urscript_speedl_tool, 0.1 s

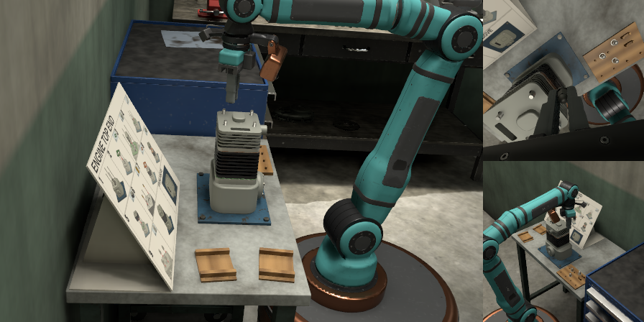R 20 485 1298, 0 100 1, 29 -1 96, 12. Camera 728, 4 45 89, 100 -9 0

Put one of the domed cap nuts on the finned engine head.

speedl(in_tool([0.007, -0.091, 0.033, 0.02, -0.01, -0.25]), a=5)
rq_move(254)
